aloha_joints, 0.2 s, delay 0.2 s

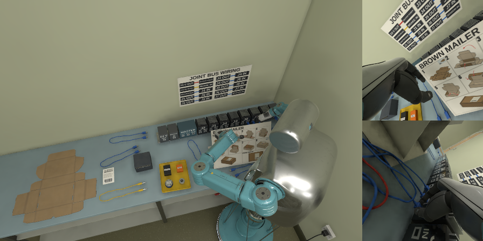R joints -13 52 -1 49 125 -48 -128, 271 -585 49, 25 -18 -95, 68 73 4, 2, tips 16 34 124, 16 58 125, 6 45 64. L joints 73 5 -96 100 36 -72 73, 385 -108 273, 0 0 -100, -85 52 0, 17, tips 15 -25 124, 15 -69 125, 7 -43 74. Torso joints 533. Base. Camera 72 660 1492, 40 -49 -78, -82 -58 -5
[1.277, 0.083, -1.684, 1.753, 0.628, -1.260, 1.279, 0.17, 0.015, -0.025, 0.124, 0.015, -0.069, 0.125, 0.007, -0.043, 0.074, -0.233, 0.909, -0.020, 0.858, 2.183, -0.840, -2.233, 0.02, 0.016, 0.034, 0.124, 0.016, 0.058, 0.125, 0.006, 0.045, 0.064, 0.533, 0.000, 0.000, 0.000]

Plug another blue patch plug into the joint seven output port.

[1.277, 0.077, -1.684, 1.743, 0.631, -1.258, 1.275, 0.17, 0.015, -0.024, 0.124, 0.015, -0.069, 0.125, 0.006, -0.044, 0.074, -0.150, 0.903, -0.039, 0.763, 2.166, -0.880, -2.260, 0.00, 0.021, 0.073, 0.103, 0.025, 0.019, 0.101, 0.006, 0.045, 0.062, 0.533, 0.000, 0.000, 0.000]
